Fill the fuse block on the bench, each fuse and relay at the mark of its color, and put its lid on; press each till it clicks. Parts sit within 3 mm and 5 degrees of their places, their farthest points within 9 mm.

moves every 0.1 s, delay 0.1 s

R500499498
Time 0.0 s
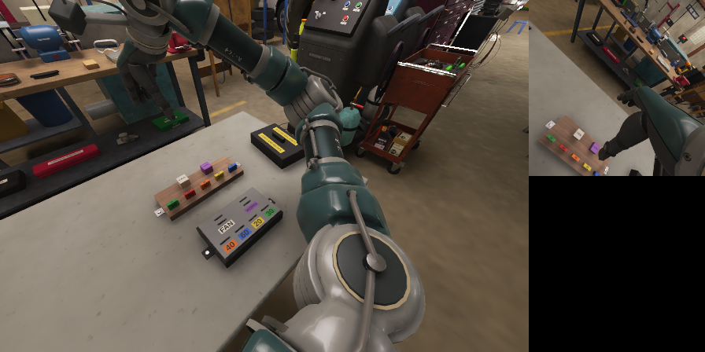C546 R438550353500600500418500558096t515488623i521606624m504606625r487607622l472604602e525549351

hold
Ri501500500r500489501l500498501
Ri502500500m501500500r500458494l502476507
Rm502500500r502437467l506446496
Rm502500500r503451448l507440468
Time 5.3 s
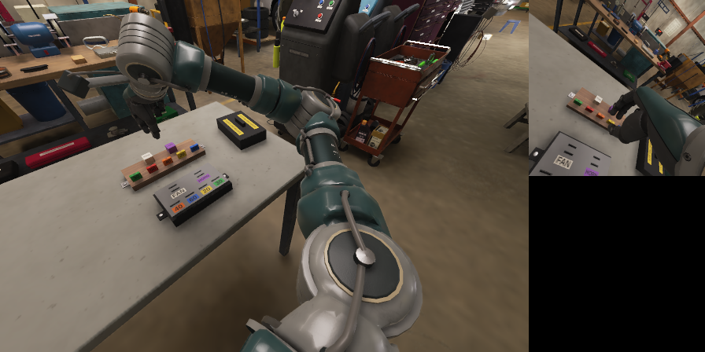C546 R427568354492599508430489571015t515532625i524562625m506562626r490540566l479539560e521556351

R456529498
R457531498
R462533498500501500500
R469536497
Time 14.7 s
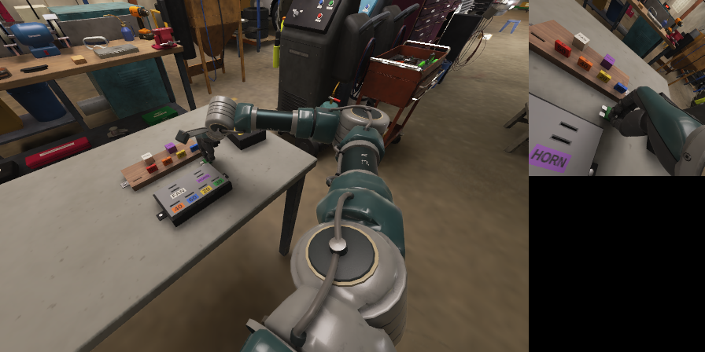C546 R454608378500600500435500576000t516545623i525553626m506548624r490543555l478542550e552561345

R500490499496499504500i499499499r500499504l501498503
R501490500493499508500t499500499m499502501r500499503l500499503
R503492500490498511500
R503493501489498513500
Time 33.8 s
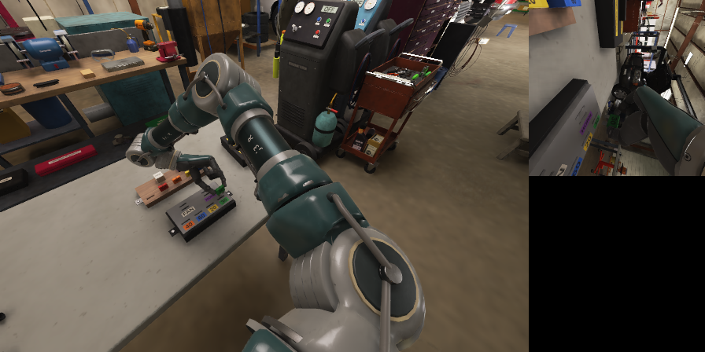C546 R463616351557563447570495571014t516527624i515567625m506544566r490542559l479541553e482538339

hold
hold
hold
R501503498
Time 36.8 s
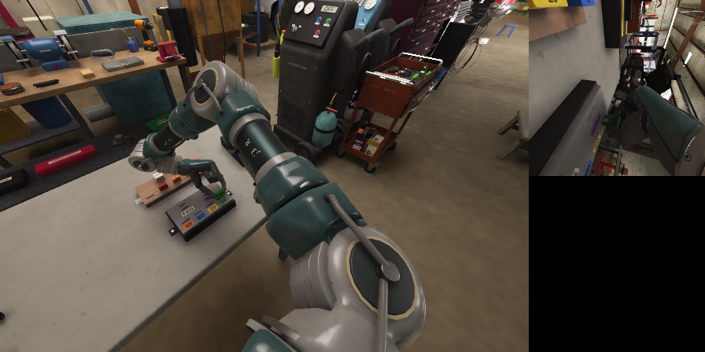C546 R463619351558563448570494571013t517527624i515566625m507545563r489543556l478542551e481540339

R498499499t500504499i500496499m500500501r500500501l501500501
Rm500499502r500499502l501499502
Rm500499503
Rr500499502
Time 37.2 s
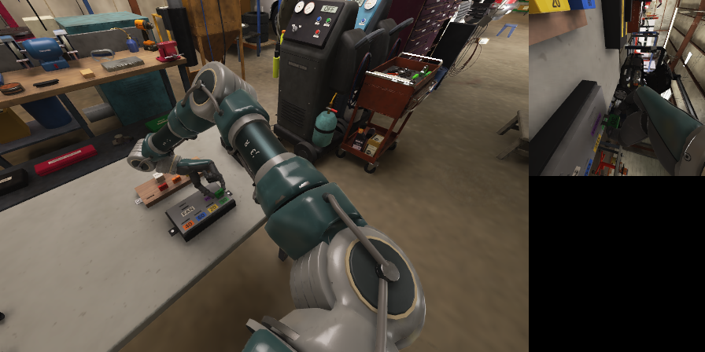C546 R462619351558563448570494571014t517526624i515566625m507544565r490542558l478541553e480540339

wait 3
R500499499
R500500500
R500501499
R501502499
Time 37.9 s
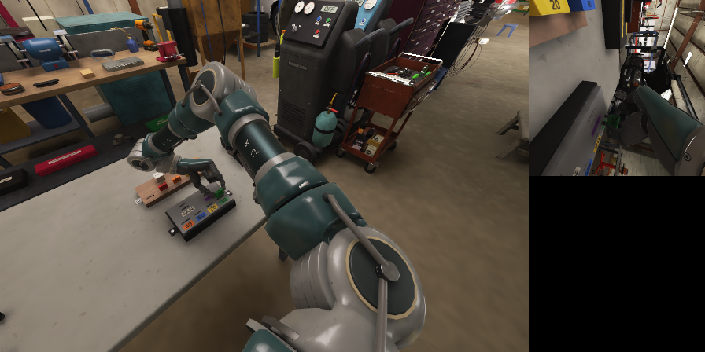C546 R462619351558563448570494571014t517526624i515566625m507544566r490542559l478541553e480540339

hold
R501501498
hold
hold
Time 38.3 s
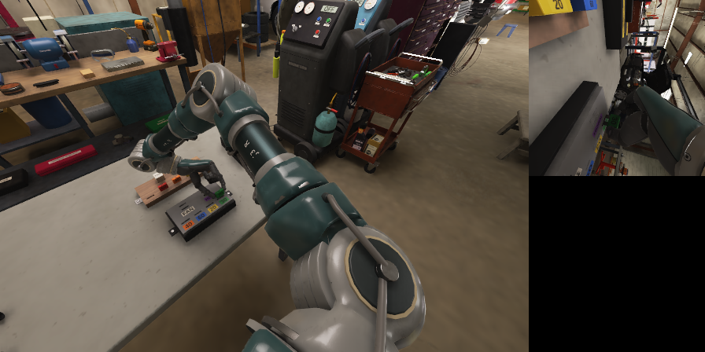C546 R462620351557563448570494571014t516527624i515567625m507544566r490542559l478541553e480541339

R500500499t500506499i501494499m500500501l500500501
Rt500507499i501492499m500501500r500500499l501500500
Rt500508499i501491498m500501499r500501498l500501499
Rt501509498i502490497m500501498l500501498
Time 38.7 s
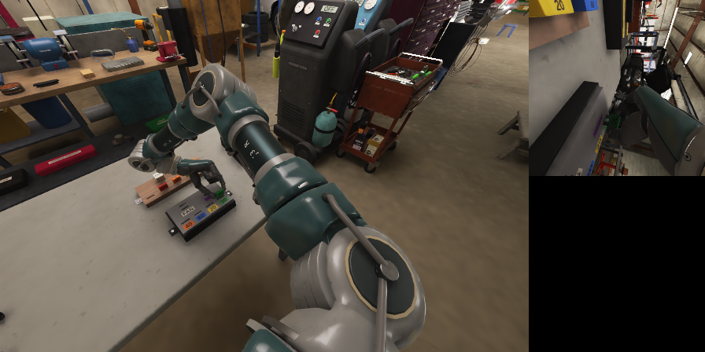C546 R462620351557563448570494571013t516527624i515567626m507545565r490542558l478541553e480541339

R501499498t500504499i501495499m500500499r500500499l500500499
Rt500500499i500501500m500499501r500499501l500499501
Rt500499500i500501500
Rt500498500i500502500
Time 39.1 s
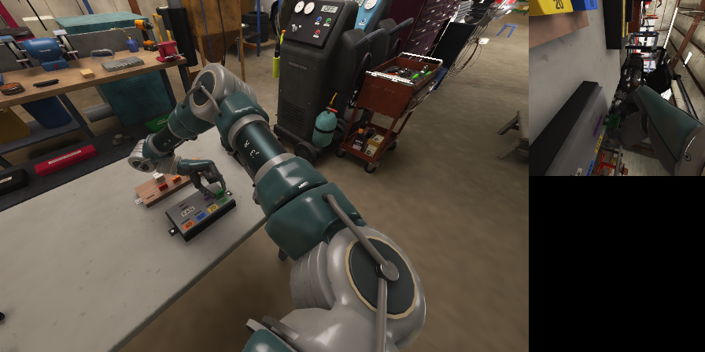C546 R462620351557563448570494571015t516526624i515568626m507544565r490541558l478541553e480541339

R500496499t500498500i500502500
R500492499t500497500i500503500
R500485498t500497500i500504500m500500503r500500502l501500502
R501478498m500500505r500498503l501498503
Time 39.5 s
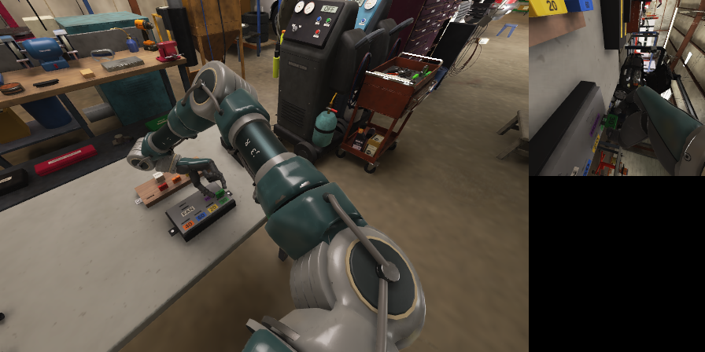C546 R462617351557563448570494571019t516523624i515572626m507544566r490541559l478540554e481539339

R501475499t499498501m500500506r500498504l501498503e502481496
R501477498501499501500m500500505l501499503e500480495
R500484498r500500502
R501493498500500501500i500499500r500500502l500500502
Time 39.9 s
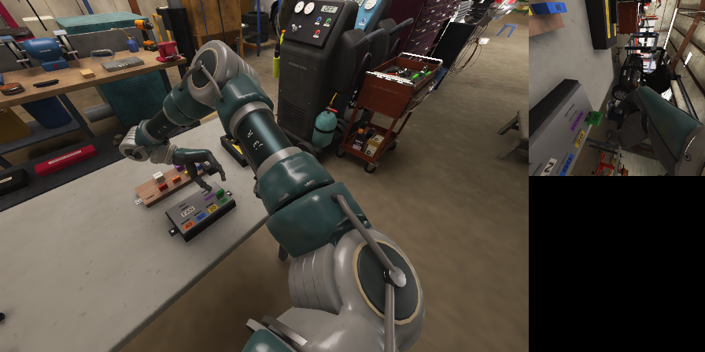C546 R462608351557564449570494571022t515521625i515573626m507544573r490539563l479539557e483531338

Rr500500502
Rm499500501l500500501
Rr500501501l500501501
Rm500500501r500501501
hold
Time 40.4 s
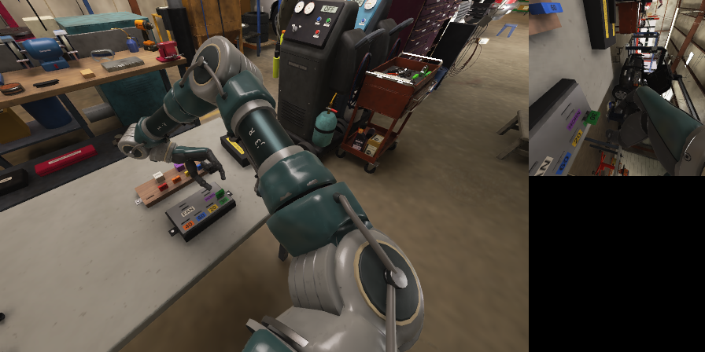C546 R462608351557565449570495571022t515521625i515573626m506543574r490540566l478539559e483531338

Rt500496500i500505501m500500504
Rt500486501i501514501m499504521
Rt500475500i503524500m498525542
Rt500473498i506523499m499548544
Rt500481497i506518498m501555526
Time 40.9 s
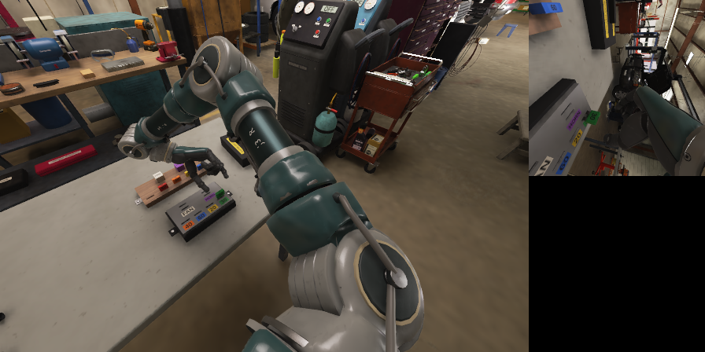C546 R462608351557564449570495571058t515502626i517593627m504557610r490540566l478539559e483531338

Ri506509498m502538507
Rm501518499
hold
hold
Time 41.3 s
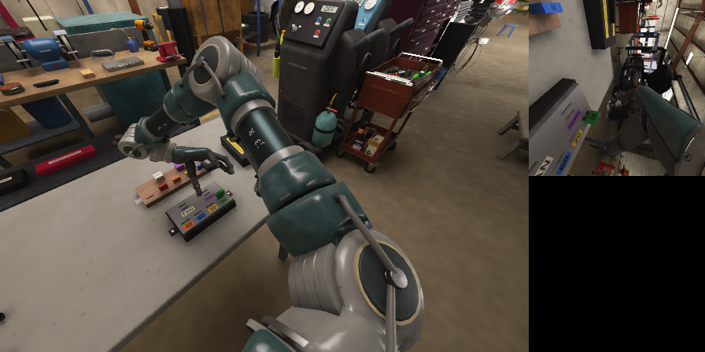C546 R462608351557564449570495571096t515488623i524606624m506605625r490540566l478539559e483531338

hold
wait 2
R500497497500496501500t500508501i500496501m500495500
R501496495501491504500t500514501i500491501m500489500
R502497494501488508500t500515501i500488501m500487501
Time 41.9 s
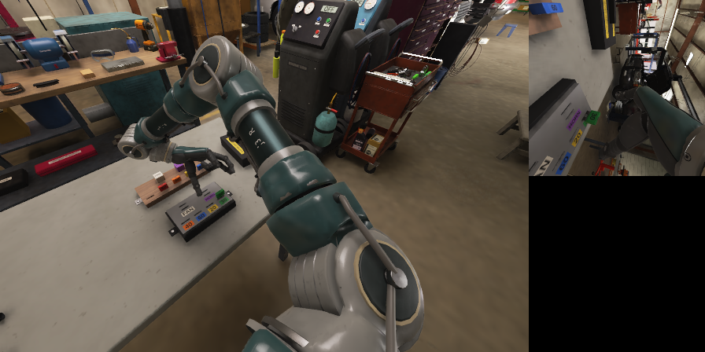C546 R462607350558565451567496574095t515493624i524603625m506603625r490540566l478539559e484529338

R502499496501486510500t500513500i500488500m500487500
R501500497500485510500t500513500i500489500m500488500e519492505
R500500497500484510500t500514500i500489500m500488500e522497508
R501499497501484510500t500514500i500489500m500488500
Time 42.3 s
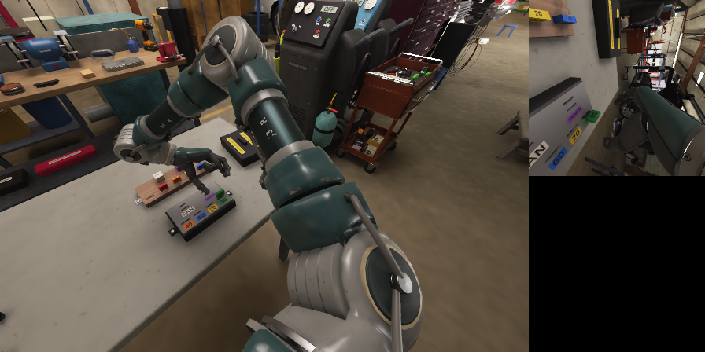C546 R462607350557574464550503586060t515511624i524587626m506586625r490540566l478539559e493525340

R501499497501485510500t500511500i500489500m500488500
R501500496501485510500t500509500i500488500m500488500e524500507
R501500497500485510500t500509500i500487500m500488500e528508510
R502500498500485510500t500503500i500493500m500495500
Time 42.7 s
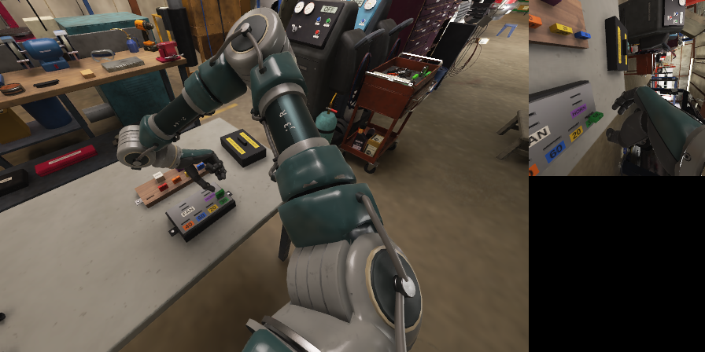C546 R462608350553582478528508596031t515525624i524572626m506570625r490540566l478539559e503525343

R502500497501485510500t501504499i499497499m500498499r500500499l501500499e528506507
R501500496501484510500t500501500i500497500m500498500r500500501l501500500e529511508
R501500497501484510500t500499500i500498500m500499500r500500501e532516509
R501500498500485510500t500503499i500497499m500498499r500500499l500500499e534518508
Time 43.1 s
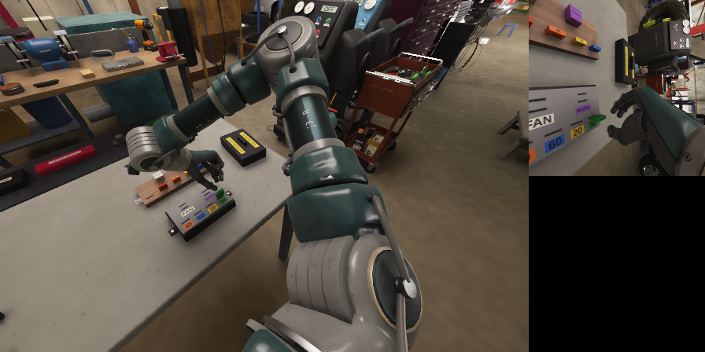C546 R462608350544589489504510599021t515529624i524565626m506565625r490540566l479539559e515528347

R502501497500485510500t500501500i500497500m501498500r500499500l500500501e534520506
R502501497501485510500t500501500i500499500m501500500r500499500l500500501e534521504
R502500497501485510500t500504499i500498500m500498500r500500499l500500499e537524503
R501500497500485510500t500501500i500499500m500499500r500501500l500499500
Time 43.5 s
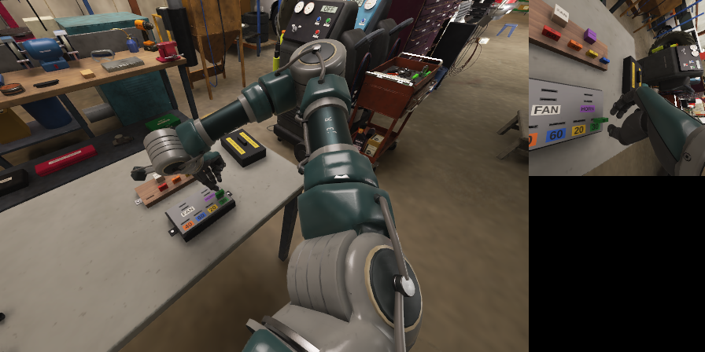C546 R462609349532595499481508598018t515530624i524563625m507564625r490540566l479539560e529537349

R502500498500485510500l501500500
R502501498501484510500t500504499i499497499m500498499r500500499l500500499e538522495
R502501498501484510500t500499500i500499500m500501500r500500501l500501500
R502501498500485510500t500503500i500498500m500499500r500500499
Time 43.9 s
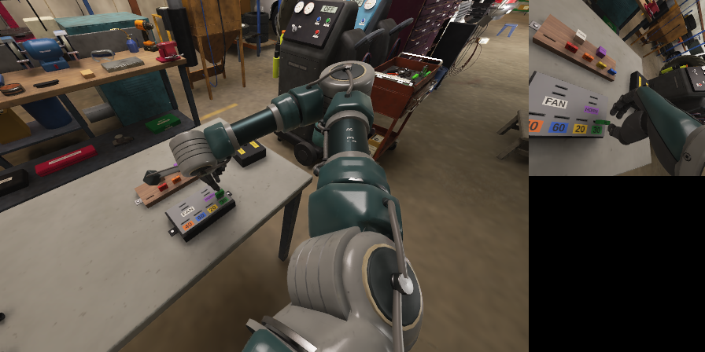C546 R462610349518598505458503591013t515533623i523560625m506562624r490540565l479539559e544545347

R502500498500485510500t501506498i500497499m500497499r500500497l500500498
R502501498501485510500t501509498i499496499m500495499r500500497l501500497
R502501498501485510500t499496501i500503501m500501501r500500502l500500501
R501503498500488509500r500500502l500500502
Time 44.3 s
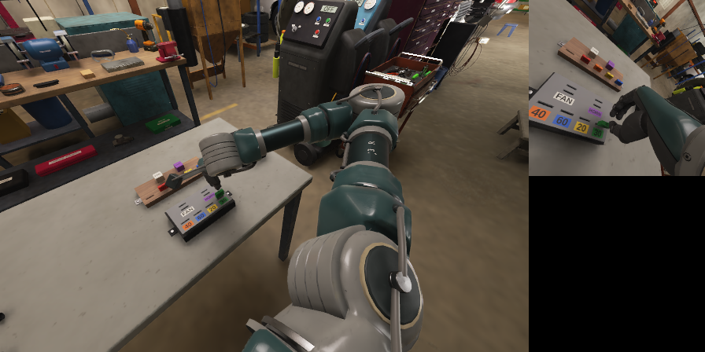C546 R462610349502600508439495579004t516539622i523557624m506559624r490540563l479539557e559553342

R501504498500491506500t499493502r500500502
R500505499500495503500r500500501
R500503499
R500502499
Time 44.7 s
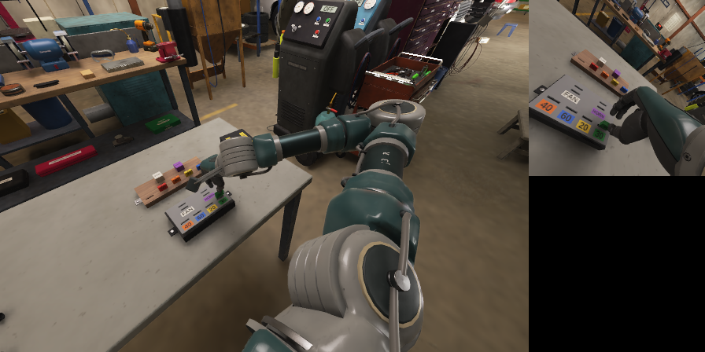C546 R462612349494599508431490572015t515531624i523562626m506562625r490540566l478539559e564556339

hold
hold
hold
R502506499
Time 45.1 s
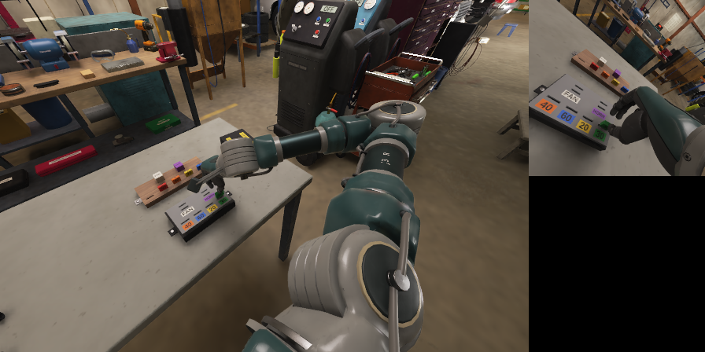C546 R462612349494599508431490572016t515531624i523562626m506562625r490540566l478539559e564556339

R503513499500499501500
R503516499
R501514498
R500508498
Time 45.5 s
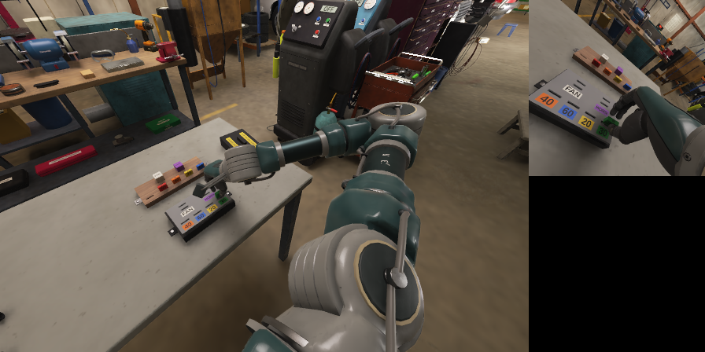C546 R463618349493599508431489571016t515531624i523562626m506562625r490540566l478539559e565556338

hold
hold
Rt500503500i500496500m500497500
Rt500505500i500494500m500495500
Rt500505500i500494500m500495500
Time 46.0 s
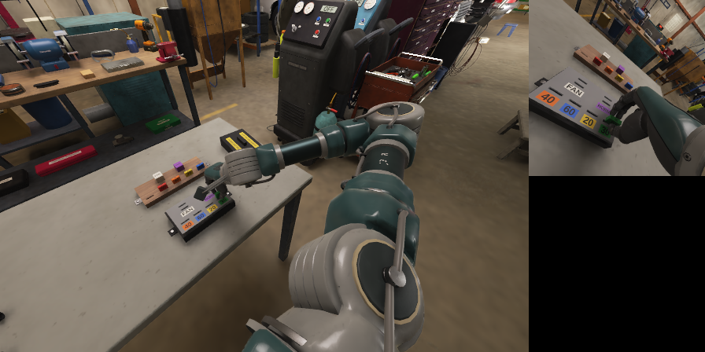C546 R463619349493599508431489571010t515534624i524558626m507560625r490540566l478539559e565556339

Rt500505500i500494500m500495500
Rt501500500i500498499m500495500
Rt500502500i500497499m500499500
Rt501511497i499494498m499497498r500500499
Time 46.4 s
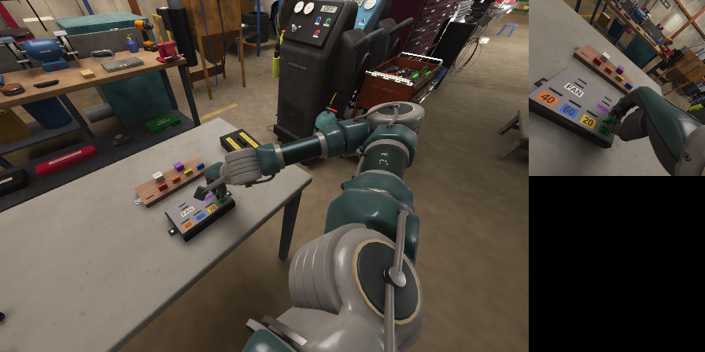C546 R463619349493599508431489571007t515534625i524555626m507555626r490540566l478539559e565556339

Rt502520493i498491497m499494496r500500497l500500497
Rt503524490i497488495m499491495l501500497
Rt502522491r500500497
Rt502522491i497487495m500490495r500500497l501501498
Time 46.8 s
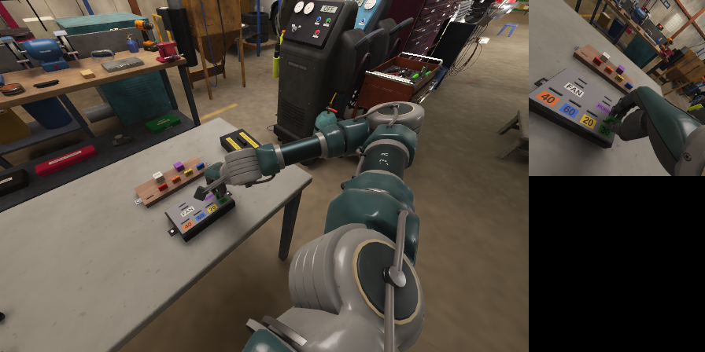C546 R463619349493599508431489571003t515537624i524555626m506556625r490540563l479539556e565556339

Rr500500497l500501498
Rr500500497l500500498
Rr500500497l500500498
hold
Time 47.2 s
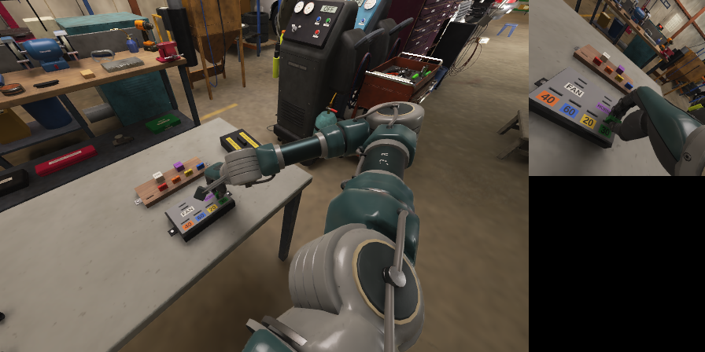C546 R463619349493599508431489571003t515537624i524555626m507555625r491540559l479540553e565556339

R500500499r500501498l500501498
R500505499
R500509498
R501513498r499501499l500501499
R501511499
